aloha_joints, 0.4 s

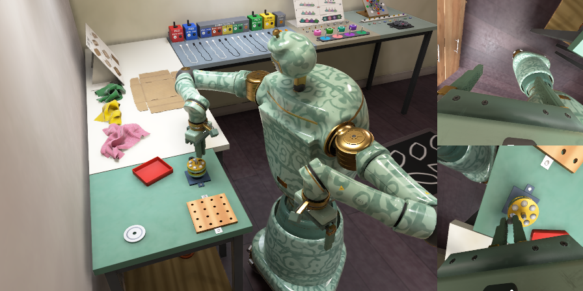R joints 99 56 -81 134 131 -118 0, 392 -212 98, 0 0 -100, 89 46 0, 13. L joints 87 85 -58 144 152 -128 107, 313 320 136, -9 0 -100, 0 -100 0, 110. Torso joints 212. Base. Camera 843 780 924, -38 -71 -59, -87 50 -4
[1.519, 1.475, -1.013, 2.510, 2.645, -2.240, 1.865, 1.00, 1.734, 0.986, -1.410, 2.346, 2.294, -2.053, 0.001, 0.12, 0.212, 0.000, 0.000, 0.000]

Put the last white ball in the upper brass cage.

[1.519, 1.474, -1.014, 2.509, 2.645, -2.241, 1.866, 1.00, 1.716, 0.981, -1.412, 2.334, 2.274, -2.050, -0.010, 0.10, 0.212, 0.000, 0.000, 0.000]
